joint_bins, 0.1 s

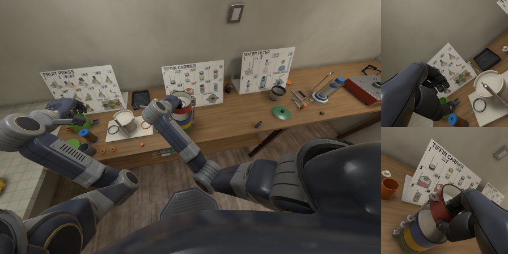R joints -46 33 10 82 -50 -86 50, 548 -10 226, 20 -14 -97, 88 -40 24, 0, tips 19 41 123, 21 55 125, 4 49 123, -12 50 122, -27 52 109. L joints 4 29 29 117 12 -92 -33, 502 352 331, 33 10 -94, -94 1 -33, 27, tips 15 -25 124, 21 -68 125, 4 -68 126, -12 -68 122, -27 -71 109. Torso joints 677. Base. Camera 102 -13 744, 52 -11 -84, -21 -98 0

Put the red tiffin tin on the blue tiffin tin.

128 127 128 127 128 129 129 0 128 128 128 128 128 128 128 128 128 128 128 128 128 128 128 128 128 128 128 128 128 128 73 128 128 128 128 128 128 128 128 128 128 128 128 128 128 128 128 128 128 128
